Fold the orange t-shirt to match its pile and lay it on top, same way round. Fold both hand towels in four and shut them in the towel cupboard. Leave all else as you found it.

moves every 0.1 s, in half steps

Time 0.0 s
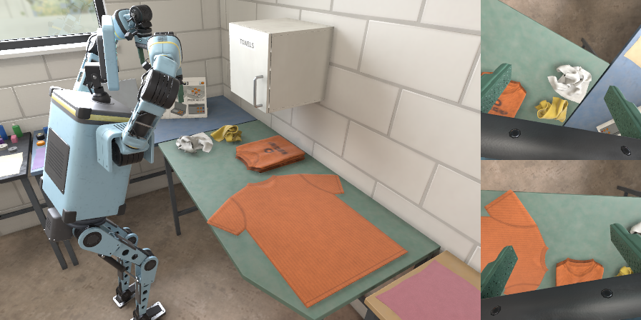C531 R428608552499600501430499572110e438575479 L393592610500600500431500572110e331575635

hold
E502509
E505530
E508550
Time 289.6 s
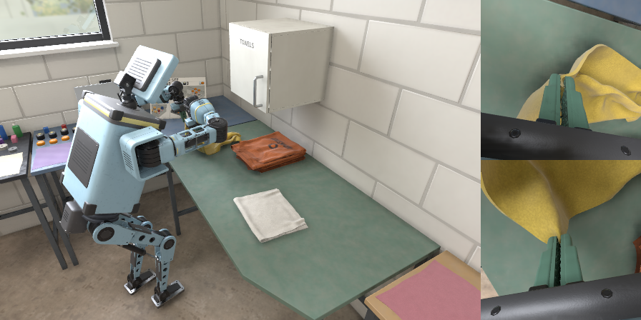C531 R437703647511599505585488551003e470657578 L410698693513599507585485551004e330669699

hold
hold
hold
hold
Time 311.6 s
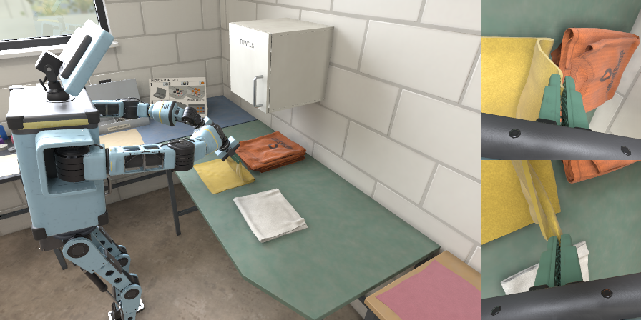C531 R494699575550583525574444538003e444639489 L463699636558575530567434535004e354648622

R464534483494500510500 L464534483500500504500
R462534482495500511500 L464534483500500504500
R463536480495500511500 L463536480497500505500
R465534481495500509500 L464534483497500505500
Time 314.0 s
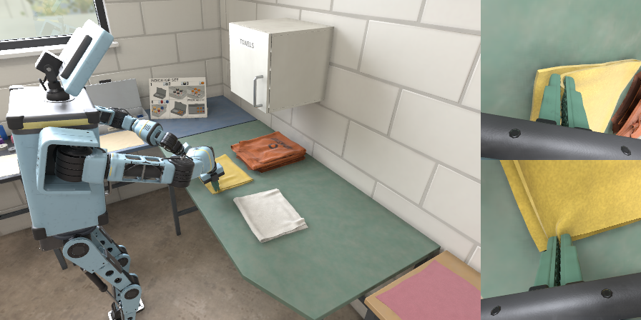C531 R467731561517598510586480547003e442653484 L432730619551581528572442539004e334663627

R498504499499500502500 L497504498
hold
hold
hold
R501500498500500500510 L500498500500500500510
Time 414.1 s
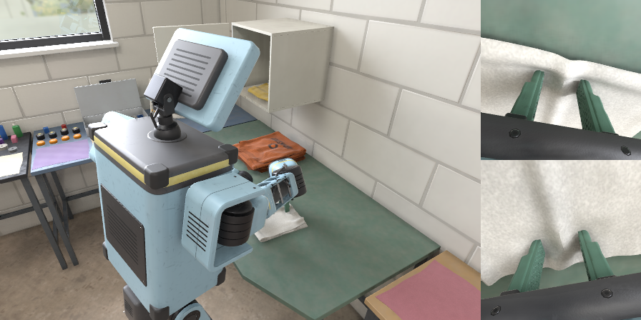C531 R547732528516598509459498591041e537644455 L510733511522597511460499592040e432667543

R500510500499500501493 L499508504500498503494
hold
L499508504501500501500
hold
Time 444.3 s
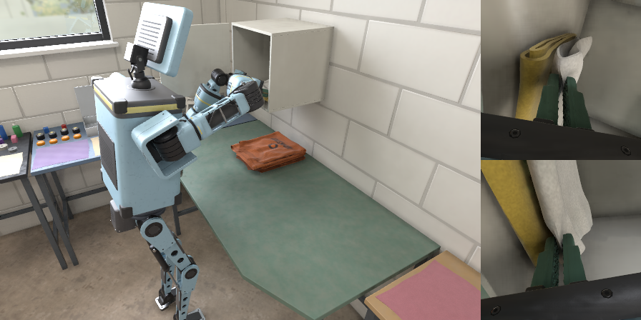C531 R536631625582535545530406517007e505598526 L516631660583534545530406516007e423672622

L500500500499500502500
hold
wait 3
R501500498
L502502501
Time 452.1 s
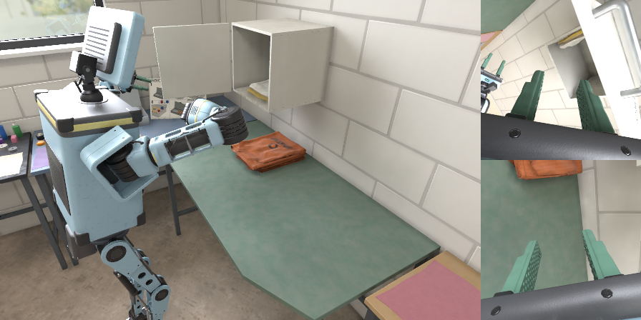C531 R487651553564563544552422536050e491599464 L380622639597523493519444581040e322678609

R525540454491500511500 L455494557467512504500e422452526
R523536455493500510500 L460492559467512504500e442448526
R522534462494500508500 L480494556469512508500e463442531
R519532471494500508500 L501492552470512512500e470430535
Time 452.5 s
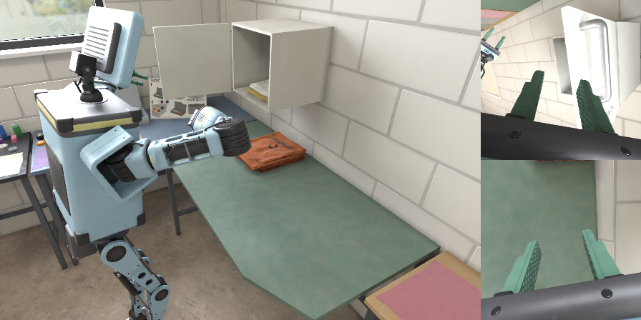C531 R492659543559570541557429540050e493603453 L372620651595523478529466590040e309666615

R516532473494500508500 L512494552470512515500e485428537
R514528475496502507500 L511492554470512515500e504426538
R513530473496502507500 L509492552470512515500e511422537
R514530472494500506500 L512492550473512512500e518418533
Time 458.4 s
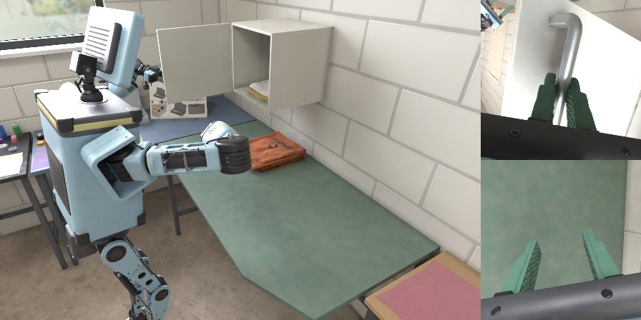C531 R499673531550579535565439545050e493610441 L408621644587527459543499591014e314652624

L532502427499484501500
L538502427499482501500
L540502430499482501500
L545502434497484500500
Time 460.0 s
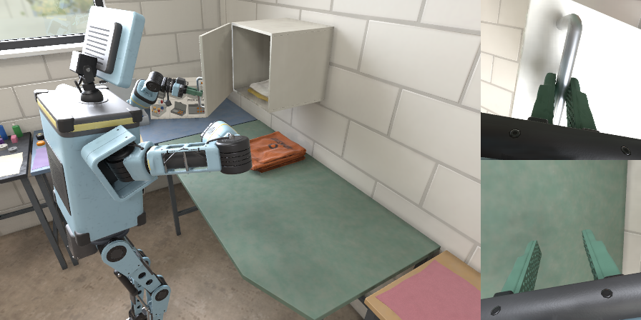C531 R499673531550579535565439545050e493610441 L452621601596527503497500600014e345656622

hold
L533502485500496500500
L567502477500490500500
R501502499499500501500 L582502476500490500500
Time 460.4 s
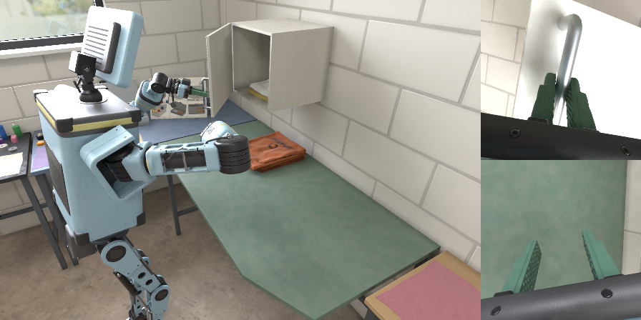C531 R498673531550579535565439545050e493610441 L459621599596527507493500600014e353656620

R503502500 L581502480500492500500
L578502485500490500500
L576502490499490501500
L581502494499492501500
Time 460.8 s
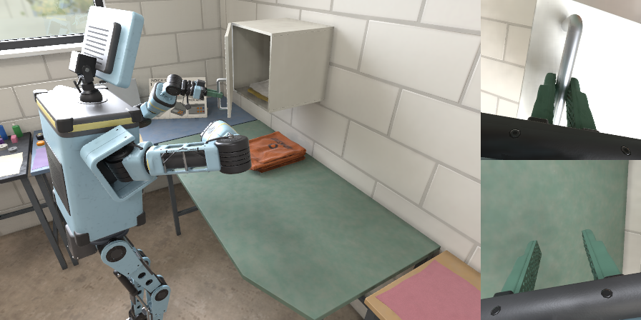C531 R499673531550580534566439545050e493609441 L478621595595527515484501599014e370655613

L582502498500492500500
L579502504500492500500
L578502508500492500500
L572502511500492500500
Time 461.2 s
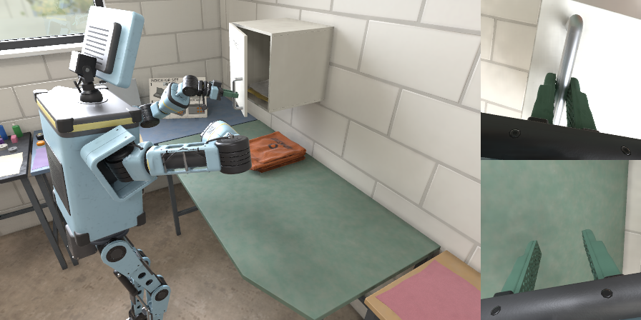C531 R499673531550580534566440545050e493609441 L496621596594527522477501597014e383651605

L566502513500494500500
L559502515500496500500
L554502515500496500500
L544502516500496500500
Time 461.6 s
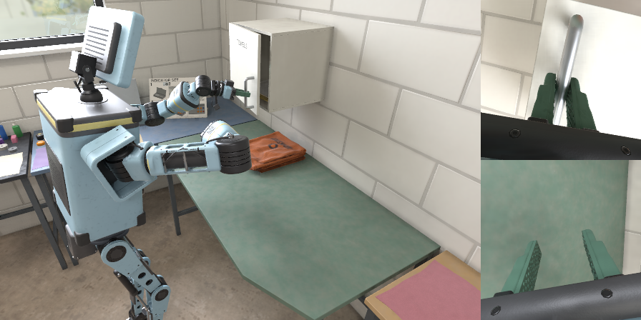C531 R499673531550580534566440545050e493609441 L509621598593527526473501596014e392646598

L538502516500496500500
L531502515
L527502513501498501500
L520502512
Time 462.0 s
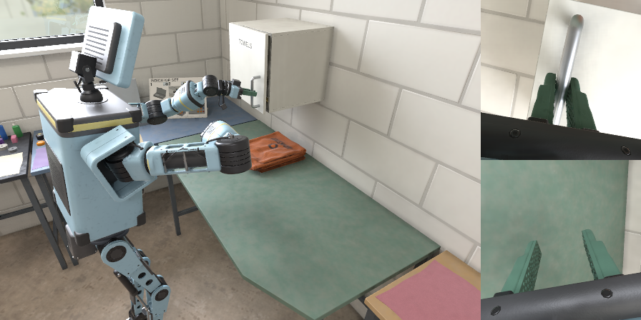C531 R499673531550580534566440545050e493609441 L516621600592527528471501596014e396642594

L513502510
L508502509500500500500
L507502507
hold
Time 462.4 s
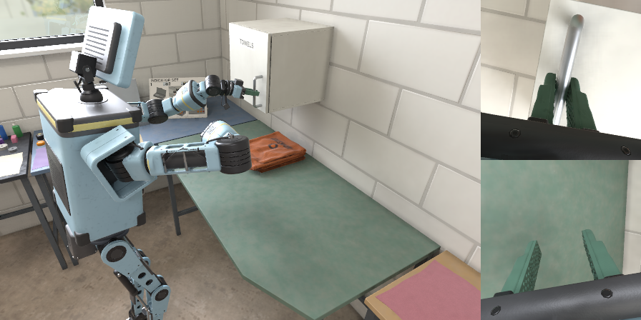C531 R499673531550580534566440545050e493609441 L518621601592526529470501595014e398640593

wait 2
L500502506
L501502507
L501502507
L501502507
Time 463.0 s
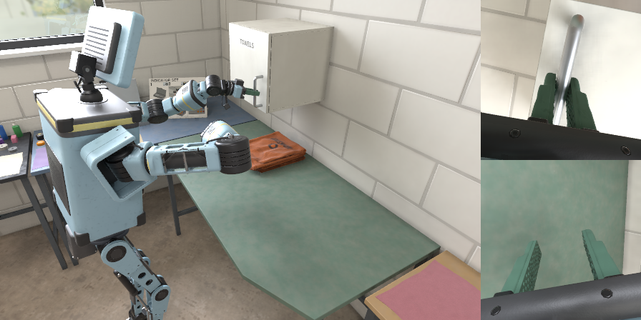C531 R499673531550580534566439545050e493609441 L518621601592526528470501595014e398640592

L501502507
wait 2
L500502506499500501510
L499500504499500501526
L499498501
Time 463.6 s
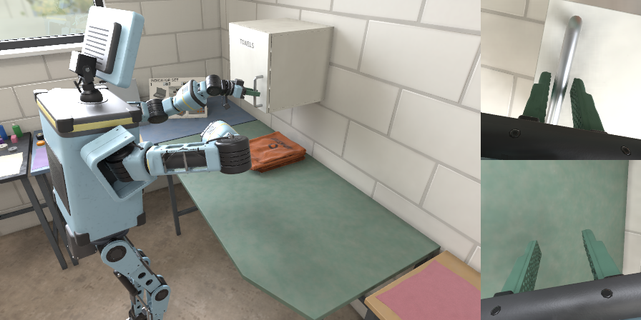C531 R499673531550580534566440545050e493610441 L518621602592527528470501595032e398639592

L499496496
hold
hold
hold
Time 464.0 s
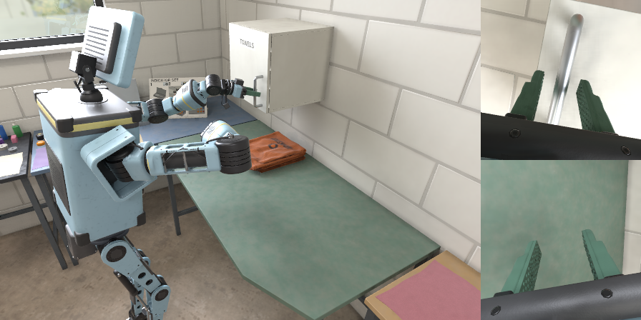C531 R499673531550580534566439545050e493609441 L518621601592527528470501596040e398639592

hold
R500500500500500500505 L473494493500500500510e484510521
R500500500500500500510 L448486484501500499520
L437484481
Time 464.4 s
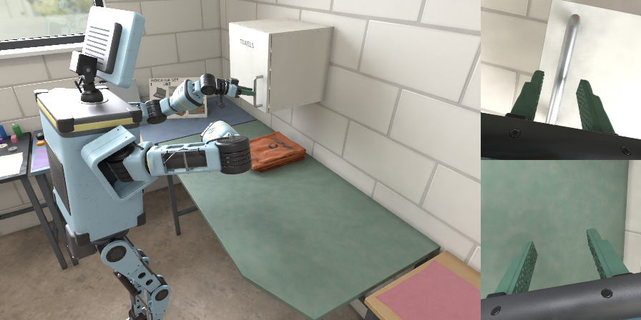C531 R499673531550580534566440545060e493610441 L511619599592526528470501596040e395642596

R499498501500500500505 L437486484500500500528
L432508502499496501500
R500502500500500500505 L426534522497494506514
R500502500 L422546529497494508500
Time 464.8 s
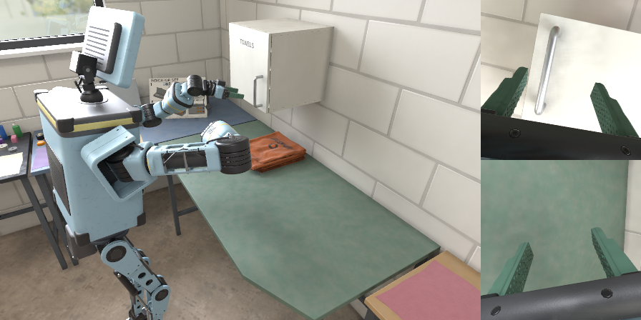C531 R499673531550580534566440545070e493610441 L495622600591529531468501595075e387649603

R500500500500500500505 L420544530499494507508
L422544529499492507500e437534533
R500500500500500500505 L422544529499492507507
L422544529499494507500
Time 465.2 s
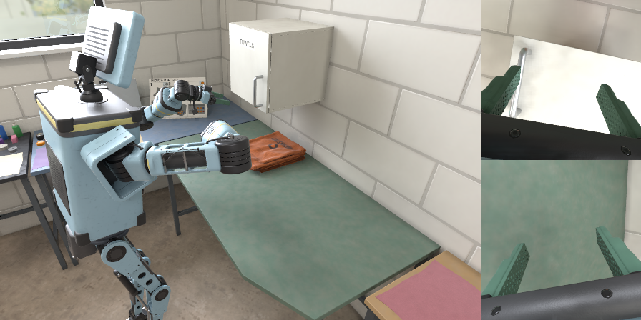C531 R499673531550580534566439545080e493609441 L478631606588533535463500593090e373657610

R500502500500500500508 L422546532497494508505
L427550537496492510500
R499500499500500500507 L434556542494492511505
R500500500 L437560545493494513500
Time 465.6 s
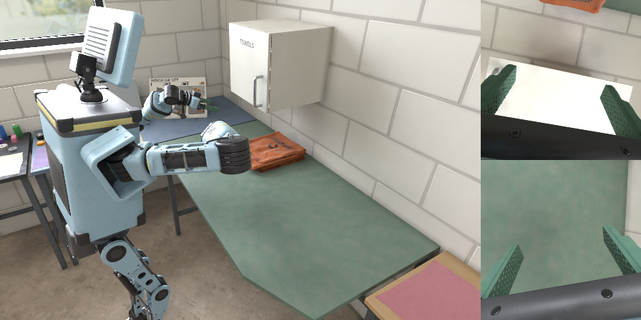C531 R499673531550580535566439545095e493610440 L464641613584540538459500591100e359663614

R500500500500500500508 L437558545494494511505e429512519
L439556543494494511500
R500500500500500500507 L437556542493492513505
L437556542496492513500
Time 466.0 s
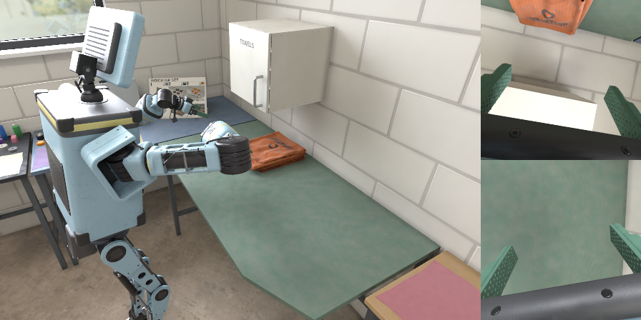C531 R499673531550580535566439545110e493610440 L449655624577550540454501589110e343666617

L442554540496494513500
L466532525
L489510508
hold
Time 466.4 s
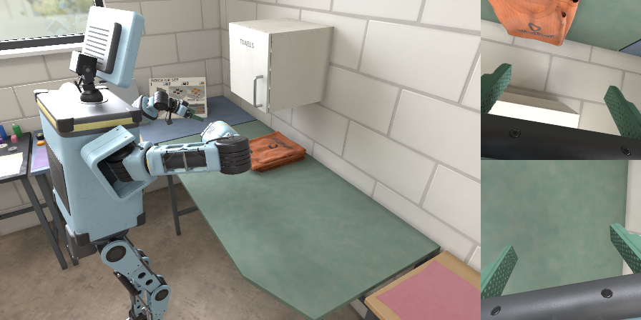C531 R499673531550580535566439545110e493610440 L442661629574553540452500588110e334667618

hold
hold
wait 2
R501502501
hold
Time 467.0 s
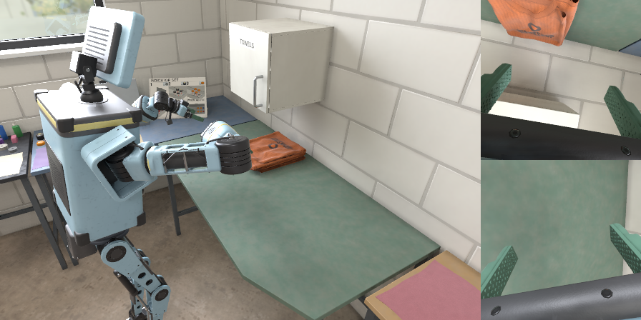C531 R499673531550580535566439545110e493610441 L442661628574554541452500588110e334667618

hold
hold
hold
hold
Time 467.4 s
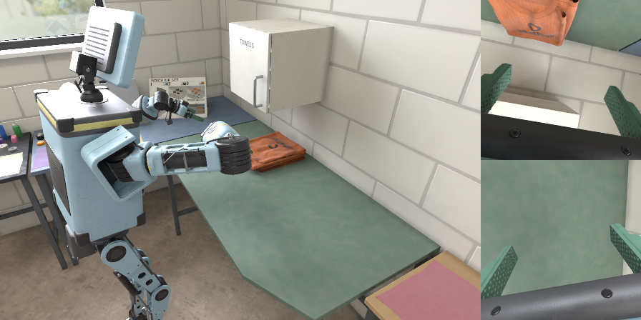C531 R499673531550580535566439545110e493610441 L442661628574553541452500588110e334667618

hold
hold
hold
hold
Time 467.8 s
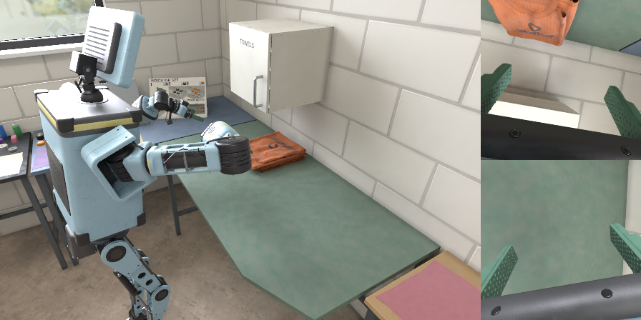C531 R499673531550580535566439545110e493610441 L442661628574553541452500588110e334667618

done
